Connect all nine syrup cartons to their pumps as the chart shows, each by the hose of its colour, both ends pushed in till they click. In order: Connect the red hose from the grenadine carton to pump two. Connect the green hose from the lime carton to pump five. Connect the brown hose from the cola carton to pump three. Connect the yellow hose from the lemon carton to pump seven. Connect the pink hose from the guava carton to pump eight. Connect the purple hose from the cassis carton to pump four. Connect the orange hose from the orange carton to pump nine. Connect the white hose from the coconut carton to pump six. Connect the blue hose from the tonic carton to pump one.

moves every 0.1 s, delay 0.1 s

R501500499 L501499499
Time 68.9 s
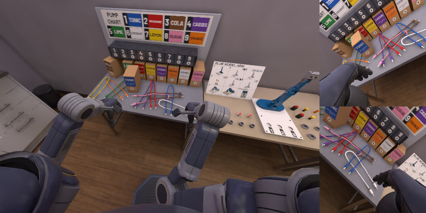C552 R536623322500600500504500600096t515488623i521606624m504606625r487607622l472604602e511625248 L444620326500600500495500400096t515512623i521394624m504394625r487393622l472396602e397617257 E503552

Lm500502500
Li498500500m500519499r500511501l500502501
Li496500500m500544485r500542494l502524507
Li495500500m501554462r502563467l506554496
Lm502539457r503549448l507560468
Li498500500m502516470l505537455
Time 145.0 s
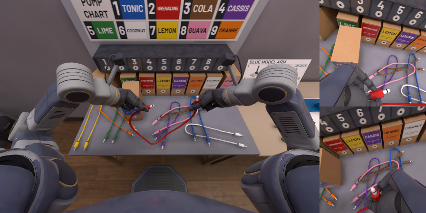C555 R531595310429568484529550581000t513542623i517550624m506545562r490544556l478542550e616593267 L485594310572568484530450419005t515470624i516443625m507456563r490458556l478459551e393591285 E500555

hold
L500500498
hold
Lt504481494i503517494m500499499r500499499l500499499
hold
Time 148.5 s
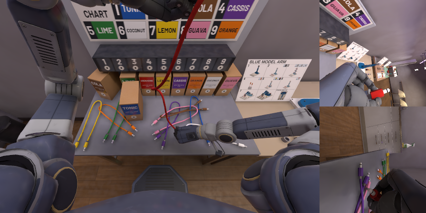C555 R523646304471576558411501455000t511543623i517550624m506545562r490544556l478542550e616551281 L520506304590482460456459420005t516469624i516442626m507455562r490457555l478458550e422570312 E500555

R496512496501496501500t507520491i503482491e500516504
R497511498501499500500e502517501
R498507499e501510501 L500500498
R498503499i502481490e500505501
Re499502501
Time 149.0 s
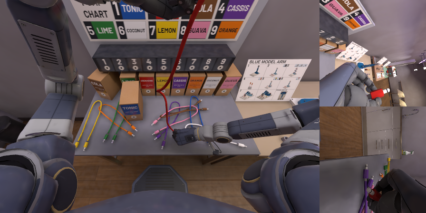C555 R522651303466574558414500449000t512543623i518550624m506545562r490544556l478542550e614556285 L520505304590482460456460420005t516469624i516442626m507455562r490457555l478458550e423569312 E500555

R499500500 Lt501484495
hold
Rt507520491
hold
hold
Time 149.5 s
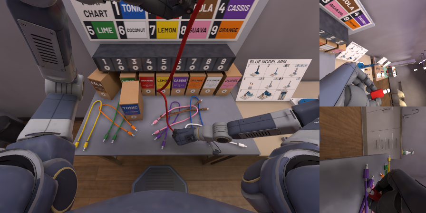C555 R522651304466574558414500450000t512543623i518550624m506545562r490544556l478542550e614556285 L520505304590482460456460420005t516469624i516442626m507455562r490457555l478458550e423569312 E500555

Rt506519492
Rt503509496i501491496
Rt500499500i500501500
Rt500499500i500502500
Rt500498500i499503500
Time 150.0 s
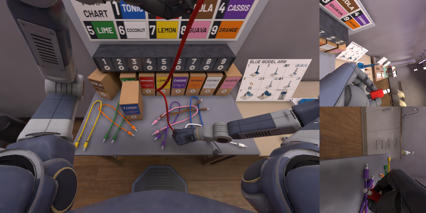C555 R522651304466574558414500450000t512541623i518552625m506545562r490544556l478542550e614556285 L520505304590482460456460420005t515469624i516442626m507455562r490457555l478458550e423569312 E500555

Rt501497500i500503500
Rt502490500i499509500m500499503r500498502l501499502
Rt502481501i498518501m500499506r500499504l501498505
Rt502482501i498518501m500500506r500498507l500499504
Rm500500506l501498503
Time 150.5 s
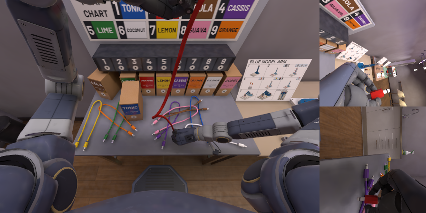C555 R522651304466574558414500450013t514527624i517567625m506544567r490542559l478540554e614556285 L520505304590482460456459420005t515469624i516442626m507455562r490457555l478458550e423569312 E500555

Ri499505500m500500505r499500503l501499504
Rt500498500m500499504r500500502l501499504
Rr500500502
hold
Rm500500501r500499501l500500501
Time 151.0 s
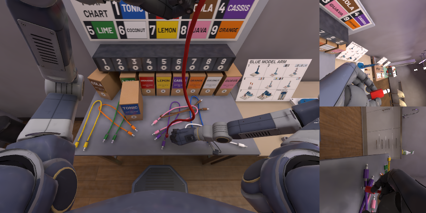C555 R522651304466574558414500450025t515519624i515575626m506543573r490541564l479539559e614556285 L520505304590482460456460420005t515469624i516442626m507455562r490457555l478458550e423569312 E500555

Rr500499501
Rr500499501
hold
hold
hold
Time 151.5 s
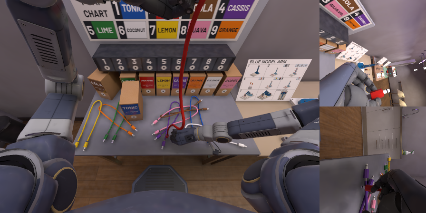C555 R522651304466574558414500450025t515519624i515575626m506543574r490540566l479539559e614556285 L520505304590482460456459420005t515469624i516442626m507455562r490457555l478458550e423569312 E500555

hold
hold
hold
Re498500502
R500500498e500499501
